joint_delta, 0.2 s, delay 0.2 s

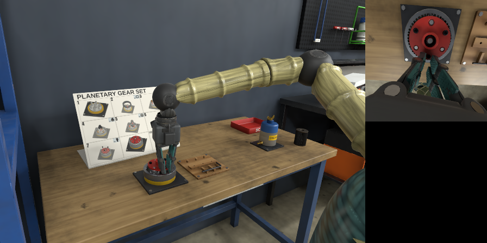R joints 122 28 66 105 -65 -77 -95, 692 -17 81, 1 0 -100, -30 -95 0, 14. Torso joints 469. Base. Camera 66 376 473, 77 -56 -31, -58 -81 3

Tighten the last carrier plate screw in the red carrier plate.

R456531555507461455040500 B500500500
